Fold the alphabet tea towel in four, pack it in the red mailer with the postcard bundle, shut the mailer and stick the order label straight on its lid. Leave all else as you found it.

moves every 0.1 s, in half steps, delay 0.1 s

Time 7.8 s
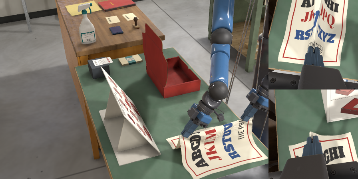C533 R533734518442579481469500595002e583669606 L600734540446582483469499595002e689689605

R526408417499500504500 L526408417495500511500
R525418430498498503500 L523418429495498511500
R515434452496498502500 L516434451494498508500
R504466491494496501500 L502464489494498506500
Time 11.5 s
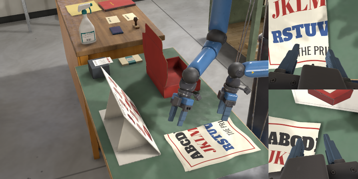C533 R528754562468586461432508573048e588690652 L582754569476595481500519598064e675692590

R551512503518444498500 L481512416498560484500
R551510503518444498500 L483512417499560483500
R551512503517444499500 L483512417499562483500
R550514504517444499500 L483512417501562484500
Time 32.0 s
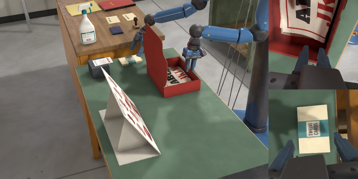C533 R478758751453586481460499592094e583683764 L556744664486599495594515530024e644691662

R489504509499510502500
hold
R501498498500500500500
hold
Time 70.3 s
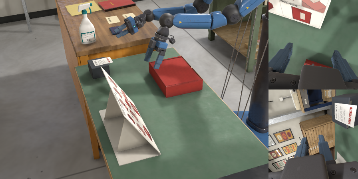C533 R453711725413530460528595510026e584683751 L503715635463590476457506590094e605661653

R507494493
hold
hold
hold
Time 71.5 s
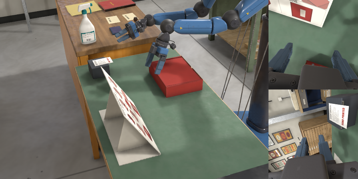C533 R454720724413529460528596511026e584689751 L504724634463590476456506590094e605667653

R500542500e500540500 L500542500e500540500
R502534501e502540501 L503534499e500540500
R503534499e502540501 L503534499e500540500
R503538499e500540500 L502538501e500540500
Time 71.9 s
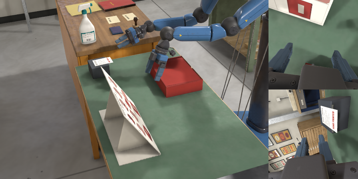C533 R454729724413529460527596511026e584698751 L504733634463590476456506590094e605676653

R500540500e500540500 L500540500e500540500
R499540502e500540500 L500538500e500540500
R500540500e500540500 L500538500e500540500
R500538500e500540500 L500540500e500540500
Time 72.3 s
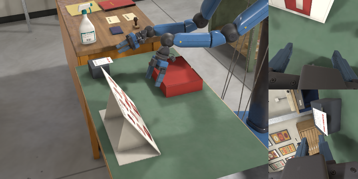C533 R454738724413529460528596511026e584707751 L504742634463590476456506590094e605685653

R503538499e500542500 L500538500e500540500
R502536501e500542500 L500536500e500540500
R500532500e500540500 L500532500e500540500
R500522500e500536500 L500524500e500536500
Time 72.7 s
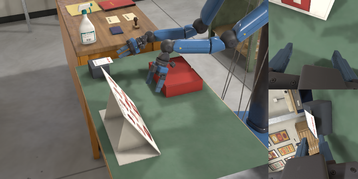C533 R454747724413530460528596511026e584716751 L504751634463590476456506590094e605694653

hold
hold
L502498501
hold
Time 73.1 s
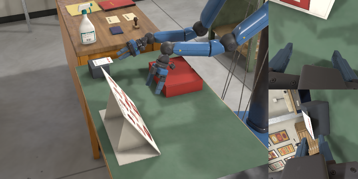C533 R454748724413529460527596511026e584721751 L504753634463590476456506590094e605699653

hold
R482508495497494501500
R463512490494488501500
R451510487494488501500
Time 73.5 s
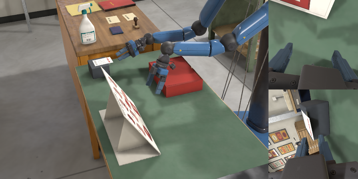C533 R452750723414528457527596510026e582720751 L504753634463590476456506590094e605699653

R449508486496490499500
R457502486497494501500
R467498488500498500474
R481498492
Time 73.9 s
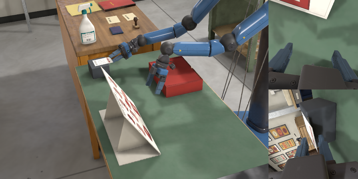C533 R441751720417527451526596509026e567710751 L504753634463590476456506590094e605699653

R491498496500500500500
hold
hold
hold
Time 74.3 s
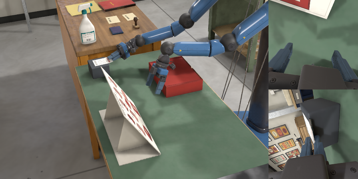C533 R439751719417527451526596509003e563706751 L504753634463590476456506590094e605699653

R502504501
hold
hold
R508500503
R514496504
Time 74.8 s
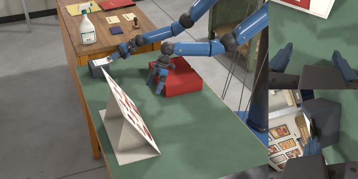C533 R439750719417526451525596509000e563706751 L504753634463590476456506590094e605699653

R523486508
R528472512
R533454512
R537442510 L502498501
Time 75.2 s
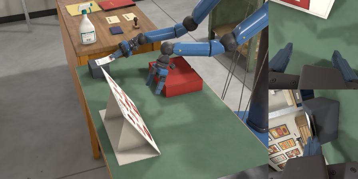C533 R445746721417527451526596509000e573714752 L504753634463590476456506590094e605699653

R544438505 L504496508500502500500
R554442495 L508490517501504498460
R571456480 L512482529499508497460
R587474469 L519476541501512496460
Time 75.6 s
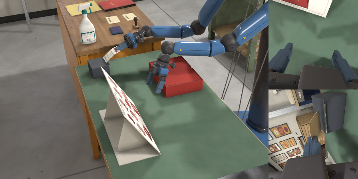C533 R455734721417527451526596509000e586722752 L505751637463590477458506591094e607700655

R602490462499502502500 L524472551501514496500
R612498454 L523466556500514493460
R616502452 L526466558500516493460
R614502451500500500500 L525466557500516493460
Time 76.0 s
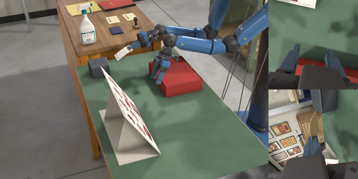C533 R479732713416527452526596509000e609728751 L509745648465592481469508595047e610703659

R614504451500502500500 L526468558500516493460
R614504451 L525466560502516494500
R614504451 L525468560502516494500
R613504452499500502500 L524466559500516493500
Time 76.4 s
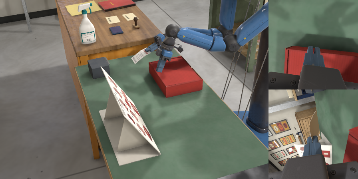C533 R501733704416527453526596509000e626729754 L514738660467593485480508598000e611705662

R612504454 L525466557500514493500
R609504455500502500500 L523468556501514496500
R601504456 L522472550501514496500
R590502461 L521474545501512496500
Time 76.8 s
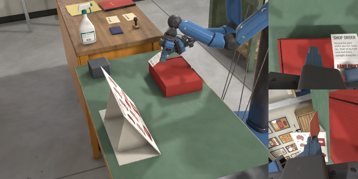C533 R529733693415527455526596508000e643726769 L520730674469595489493509599000e611704668

R566502472 L515480536501510496500
R544502481 L509488523501506496500
R521502490 L503494509
L501498503
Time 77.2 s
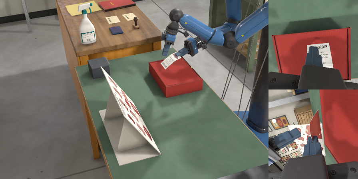C533 R541734688415527455526596508000e642724776 L523727680471595491499509600000e611704670

hold
hold
R503508499 L502508501501500498500
R504520498500502500500 L503518502502500494500
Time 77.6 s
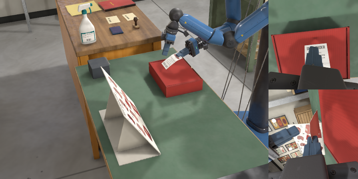C533 R542734688415527454526596508000e642724776 L523726681472596491499509600000e611703671

R506532499 L502530504502500489500
R507542500 L503538507503500488500
R511548502 L504544508503500488500
R515546503 L507546507504500486500
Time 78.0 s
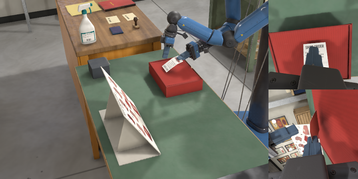C533 R543742687415527455526596508000e642724778 L524734682480598494500507600000e610702671

R512538503 L506546506505500489500
R508530503 L504544505504500491500
R504518501 L502544504502500494500
R503508499500502500500 L501542503
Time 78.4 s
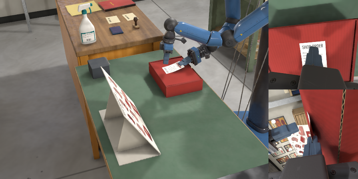C533 R546750688415527455526596508000e642724779 L525744683488599496500504600000e609701670

L502540501
R500498500500500500513 L502534501
L502524501
R500496500 L500512500
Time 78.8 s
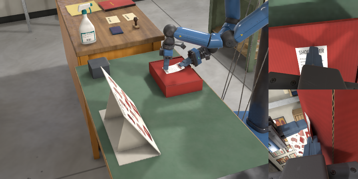C533 R546750688414527456526596508000e641724779 L525752683488599496500504600000e610702670

hold
R502498501 L500510500
R509498504
R520496506
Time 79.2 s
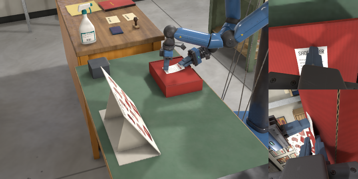C533 R546749688414526456526596508013e642724779 L525752684488599496500504600000e610702670

R531494508
R538492511 L500506500
R536490514 L504500501
R527490513 L509492501
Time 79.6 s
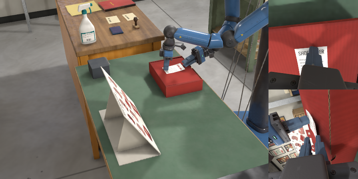C533 R553748690414527456526596508013e641722785 L525752684488599496500504600000e610702670

R518490512 L524486507
R511488512 L536486511
R506488513 L538500511
R504488512 L529512507
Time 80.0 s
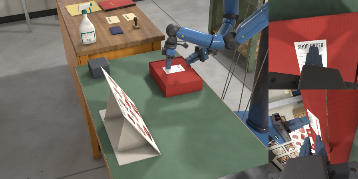C533 R557746693415527456526596508013e642719791 L531750685488599496500504600000e615707670

R504488512 L514518504
R504490512 L503514502
R502490511 L500504500
R502490511 L502498501
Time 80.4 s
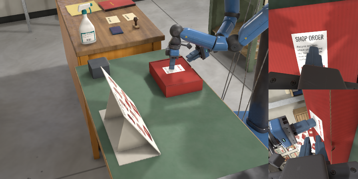C533 R558743696414527456526596508013e643717794 L534753686488599496500504600000e617709670

R502492511 L512488503
R503492509 L524482507
R504492508 L537490510
R504492508 L542502513
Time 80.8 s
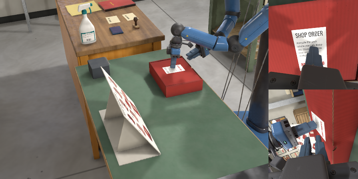C533 R558741698415527456526596508013e644716795 L536751687488599496500504600000e619710671

R503492509 L529512510
R502492508 L514520504
R502494508 L504516501
R503494507 L500508500
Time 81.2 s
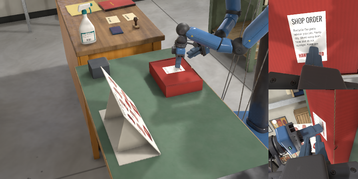C533 R559740700414527456526596508013e646715797 L543753689488599496500504600000e624714671

R501494506
hold
R499498502
hold
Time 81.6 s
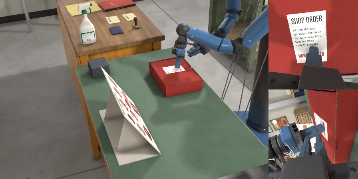C533 R560738701414527456526596508013e646714798 L543753689488599496500504600000e624714671

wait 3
R499492504 L502496497
R501482510 L506480492499500504500
R503468521 L512452479497500512500
R504456534499500502540 L522434467493500517540
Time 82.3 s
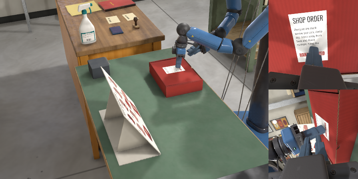C533 R560737702415527456526596508013e648713798 L543751688487599496500504600000e625715670

R506452545500500500540 L529426459493500522540
R507454548500500500540 L531430456493500524540
R505464539500500500540 L524446463494500520540
R501476527500500500540 L517466475494500513540
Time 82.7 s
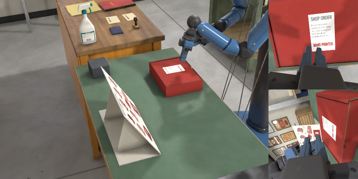C533 R561726712415527456526596508019e664705799 L550734679469595491499509600026e635720667

R498488513499500502540 L506484487496500507540
R498498503499500502540 L499496497499500502540
R497500501500500500540 L497500501500500500532
hold
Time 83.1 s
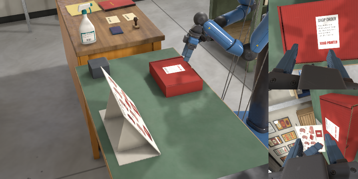C533 R561724715414526455526596507053e668704797 L551731677465593489499511599076e636721667

hold
R501500498
hold
hold
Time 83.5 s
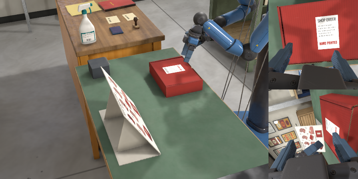C533 R561724715414527456526596508094e668704797 L551731677465593489499511599094e636721667

hold
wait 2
R502498501
hold
hold
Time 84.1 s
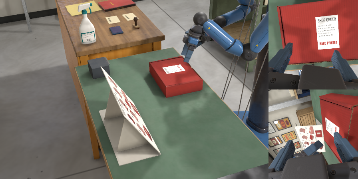C533 R561724715415527456526596508094e668704797 L551731677465593489499511599094e636721667

hold
hold
hold
hold
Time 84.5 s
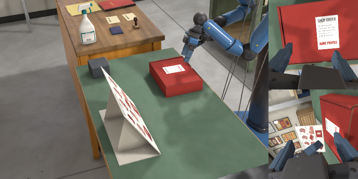C533 R561723715415527456526596507094e668704797 L551731677465593489499511599094e636721667

hold
hold
hold
hold
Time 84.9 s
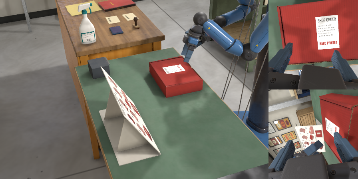C533 R561723715415527456526596507094e668704797 L551731677465593489499511599094e636721667

done
